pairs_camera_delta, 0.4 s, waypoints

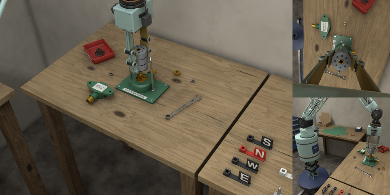R -25 -135 1464, 8 75 66, 58 -57 58, 58. Camera 997, -8 -75 -66

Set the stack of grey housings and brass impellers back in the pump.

position x=+1 y=+8 z=+6 grip=-12
